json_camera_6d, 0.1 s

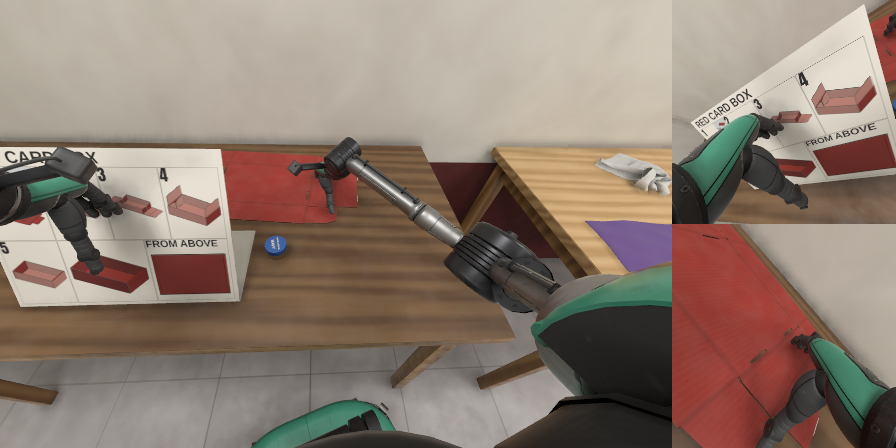R -31 -87 741, -2 66 75, -27 -72 63, 96, tips 16 -35 109, 21 127 112, 4 127 111, -13 126 108, -29 119 91. L -359 17 391, -4 67 74, 34 71 -62, 96, tips 15 12 123, 21 -106 124, 4 -106 125, -13 -107 122, -28 -104 102. Base. Head -20 42. Camera 1305, 4 -67 -74
{"right": {"position": [-0.031, -0.087, 0.741], "rotation": [-0.963, 0.192, -0.189, -0.269, -0.725, 0.634], "gripper": 0.096, "thumb": [0.016, -0.035, 0.109], "index": [0.021, 0.127, 0.112], "middle": [0.004, 0.127, 0.111], "ring": [-0.013, 0.126, 0.108], "little": [-0.029, 0.119, 0.091]}, "left": {"position": [-0.359, 0.017, 0.391], "rotation": [0.940, -0.230, 0.253, 0.340, 0.710, -0.617], "gripper": 0.096, "thumb": [0.015, 0.012, 0.123], "index": [0.021, -0.106, 0.124], "middle": [0.004, -0.106, 0.125], "ring": [-0.013, -0.107, 0.122], "little": [-0.028, -0.104, 0.102]}, "base": [0.000, 0.000, 0.000], "head": [-0.349, 0.734]}

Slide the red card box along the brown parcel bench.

{"right": {"position": [-0.032, -0.087, 0.740], "rotation": [-0.963, 0.192, -0.190, -0.269, -0.724, 0.635], "gripper": 0.096, "thumb": [0.014, -0.036, 0.106], "index": [0.021, 0.130, 0.108], "middle": [0.004, 0.130, 0.109], "ring": [-0.013, 0.131, 0.104], "little": [-0.031, 0.125, 0.084]}, "left": {"position": [-0.359, 0.018, 0.391], "rotation": [0.940, -0.230, 0.253, 0.340, 0.710, -0.617], "gripper": 0.096, "thumb": [0.015, 0.012, 0.123], "index": [0.021, -0.106, 0.124], "middle": [0.004, -0.106, 0.125], "ring": [-0.013, -0.107, 0.122], "little": [-0.028, -0.104, 0.102]}, "base": [0.000, 0.000, 0.000], "head": [-0.350, 0.734]}
